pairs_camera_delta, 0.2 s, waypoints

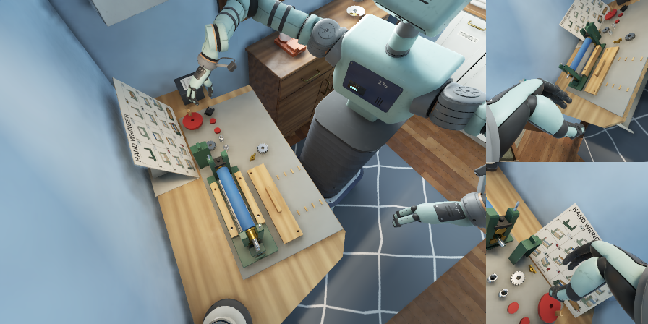R -142 -227 807, 5 46 89, -81 54 -23, 43, tips 13 12 105, 18 67 105, 3 67 105. L 391 135 534, 5 46 89, 100 -6 -3, 41, tips 13 -12 105, 18 -66 106, 3 -65 105. Base. Camera 875, -6 -45 -89

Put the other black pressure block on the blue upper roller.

R: position x=-11 y=-23 z=+88 rotation rx=+1.3 ry=+11.3 rz=+22.0 grip=+1 thumb thumb_x=+0 thumb_y=+0 thumb_z=+0 index index_x=+0 index_y=+0 index_z=+0 middle middle_x=+0 middle_y=+0 middle_z=+0 | L: position x=+0 y=+1 z=+0 grip=+1 thumb thumb_x=+0 thumb_y=+0 thumb_z=+0 index index_x=+0 index_y=-1 index_z=+0 middle middle_x=+0 middle_y=+0 middle_z=+0 | base forward=+0 left=+0 turn_left=+0.0
